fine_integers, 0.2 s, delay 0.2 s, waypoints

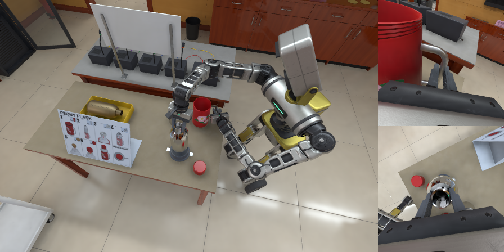R 582 -120 303, 18 18 -97, 71 -70 0, 41. L 271 -278 110, -17 -92 -34, -98 18 0, 12. Base. Camera 724 345 1089, -21 -49 -85, -93 36 2
58222,-12011,30257,-27881,-11714,-3597,4099,27084,-27820,10983,12966,-15648,9110,1167,0,0,0

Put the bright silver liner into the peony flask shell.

57964,-12125,30857,-27868,-11777,-3604,3027,27065,-27829,11006,13026,-15630,9135,0,1,3,2
